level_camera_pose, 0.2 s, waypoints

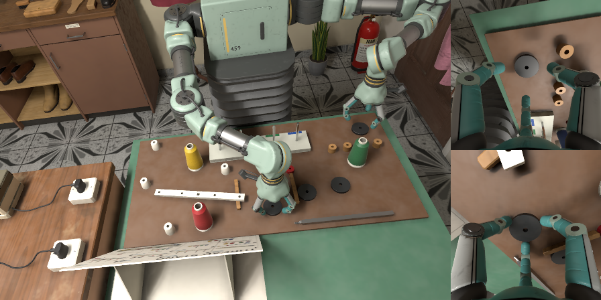R 43 854 485, 0 100 0, 84 0 54, 57, tips 0 -36 146, 31 18 147, -33 18 147. L 379 805 777, 0 100 1, 43 1 -90, 80, tips 0 48 146, 41 -24 147, -41 -24 146. Base. Camera 878, -9 76 64, 99 12 0
R511714371500600500584500554057t500500500i500500500m500500500 L595701444500600501543501410080t500500500i500500500m500500500 B500500500

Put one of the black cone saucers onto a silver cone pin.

R510714371500600500584500554038t500505500i495497500m505498500 L595701444500600501543501410079
